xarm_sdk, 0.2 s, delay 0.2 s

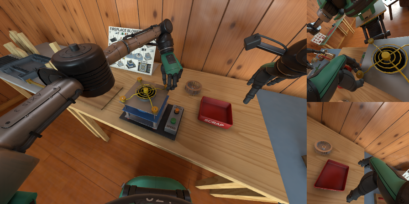R 441 -323 220, 0 0 -100, 82 -57 0, 96, tips 15 -12 123, 21 106 124, 4 106 125, -13 107 122, -28 104 102. L 526 -30 165, 1 0 -100, 89 45 1, 26, tips 15 -26 124, 23 -67 125, 6 -67 125, -10 -40 66, -21 -39 60. Base. Head 4 41. Camera 143 5 480, 65 5 -75, 7 -100 -1
right.set_servo_cartesian([441.2, -323.0, 220.5, -179.8, 0.1, 55.1])
right.set_gripper_position(850)
right.move_thumb(15.0, -12.0, 123.1)
right.move_index(21.1, 105.6, 124.2)
right.move_middle(4.0, 106.2, 125.3)
right.move_ring(-12.5, 106.7, 121.6)
right.move_little(-28.1, 104.4, 102.2)
left.set_servo_cartesian([526.0, -30.2, 164.8, 179.5, 0.2, 116.9])
left.set_gripper_position(228)
left.move_thumb(15.0, -25.9, 124.1)
left.move_index(23.5, -66.5, 125.2)
left.move_middle(5.8, -66.9, 124.8)
left.move_ring(-9.7, -40.0, 65.8)
left.move_little(-21.5, -38.9, 59.9)
base.move(0.0, 0.0, 0.0)
head.move(4.0, 41.1)

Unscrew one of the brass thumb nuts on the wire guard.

right.set_servo_cartesian([441.0, -322.5, 220.6, -179.8, 0.1, 55.1])
left.set_servo_cartesian([526.2, -30.0, 165.2, 179.7, 0.7, 151.5])
left.set_gripper_position(176)
left.move_thumb(15.1, -31.5, 124.1)
left.move_index(23.7, -66.1, 125.5)
left.move_middle(5.8, -66.6, 125.0)
left.move_ring(-10.1, -40.2, 65.9)
left.move_little(-21.3, -38.9, 60.0)
base.move(0.1, 0.0, 0.0)
